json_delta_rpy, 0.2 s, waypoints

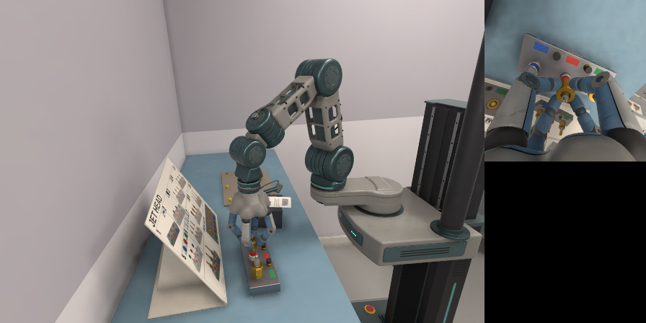R 492 141 96, 1 0 -100, 30 95 0, 24, tips 0 -21 157, 22 0 157, 0 22 157, -21 0 157. Base. Camera 521 764 568, -2 -94 -35, -100 5 -6

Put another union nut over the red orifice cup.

{"arm": {"position": {"x": -0.7, "y": -0.6, "z": -8.1}, "grip": 0.06, "thumb": {"thumb_x": 0.0, "thumb_y": 14.1, "thumb_z": -6.3}, "index": {"index_x": -20.4, "index_y": 0.0, "index_z": -11.0}, "middle": {"middle_x": 0.0, "middle_y": -23.0, "middle_z": -12.5}, "ring": {"ring_x": 21.0, "ring_y": 0.0, "ring_z": -11.3}}, "base": {"forward": -0.1, "left": 0.0, "turn_left": 0.0}}
